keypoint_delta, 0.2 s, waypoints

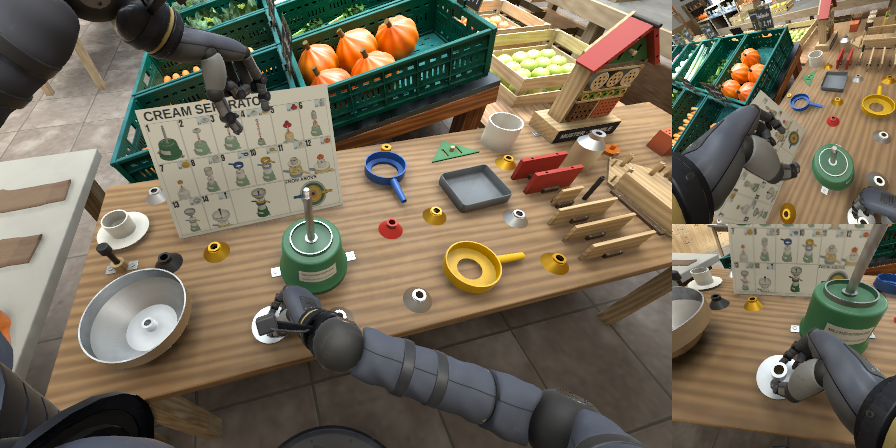R -125 603 251, -57 82 -3, -5 0 100, 15, tips 16 24 124, 16 64 126, 6 44 75, -10 41 66, -22 39 59. L -131 265 439, 27 95 -14, -47 0 -88, 35, tips 15 -13 124, 15 -81 125, 6 -44 74, -10 -40 67, -22 -39 59. Base. Head 14 50. Camera 1405, 0 77 64, 100 0 0

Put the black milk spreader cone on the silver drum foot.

R500500500500499505500499496t499501500i500495500m500500500r500499500l500500501 L501500500496500496501500504t500500500i500500500m500500500r500499500l501500500 B500500500
